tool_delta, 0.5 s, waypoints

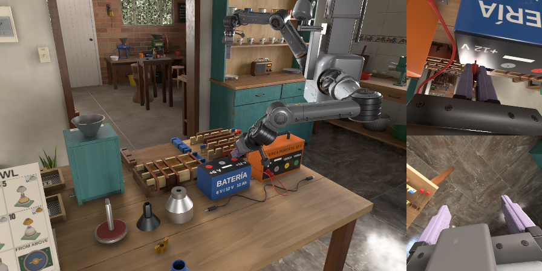R 170 223 1904, 0 100 0, 11 0 99, 94. L 142 503 1019, -35 70 63, -87 0 -49, 12. Base. Camera 638, 1 38 92, 100 -1 0

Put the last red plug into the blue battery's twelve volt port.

R500500500 L517494516501503499488 B500500500
